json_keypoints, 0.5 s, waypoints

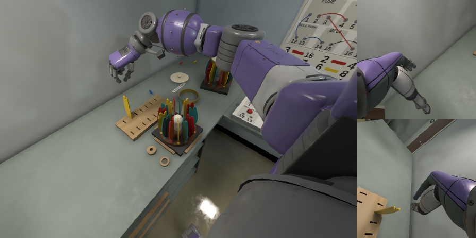R 624 -191 243, 33 16 -93, 7 98 19, 2, tips 15 34 124, 16 60 126, 6 44 74, -10 40 66. L 448 270 412, 0 0 -100, -100 0 0, 96, tips 15 12 123, 21 -106 124, 4 -106 125, -13 -107 122. Base. Head -41 49. Camera 114 -51 557, 49 -42 -76, -65 -76 0
{"right": {"points": [583.8, -210.0, 354.5, 623.1, -201.9, 240.9, 624.7, -180.0, 245.2], "thumb": [14.6, 34.4, 123.9], "index": [16.1, 59.6, 125.8], "middle": [6.5, 43.9, 73.9], "ring": [-9.8, 40.1, 65.6]}, "left": {"points": [447.8, 270.4, 532.1, 390.0, 270.5, 412.0, 506.0, 270.4, 412.2], "thumb": [15.1, 12.0, 123.1], "index": [21.1, -105.7, 124.2], "middle": [4.0, -106.2, 125.3], "ring": [-12.5, -106.9, 121.5]}, "base": [0.0, 0.0, 0.000], "head": [-0.711, 0.863]}

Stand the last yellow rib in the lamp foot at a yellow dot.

{"right": {"points": [604.8, -204.6, 295.0, 643.1, -190.2, 181.6, 641.2, -168.2, 185.9], "thumb": [14.7, 34.2, 124.0], "middle": [6.5, 43.8, 73.5], "ring": [-9.8, 40.1, 65.2]}, "left": {"points": [447.7, 270.7, 531.9, 389.8, 270.7, 411.8, 505.8, 270.5, 411.9]}, "base": [-0.2, -0.1, 0.000]}
